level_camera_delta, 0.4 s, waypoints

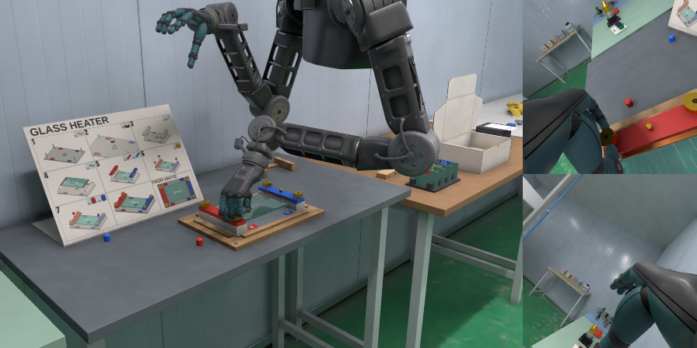R -189 97 1246, -32 70 -63, -30 -71 -63, 96, tips 15 -12 123, 21 106 124, 4 106 125, -13 107 122. L -63 498 1154, 0 100 0, 57 0 82, 12, tips 17 -27 107, 17 -65 108, 6 -43 74, -10 -41 65. Base. Camera 546, 0 31 95, 100 0 0

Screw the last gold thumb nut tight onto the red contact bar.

R500500500 L498501499500589499488t503476488i504519488m500500498r500500498 B500500500
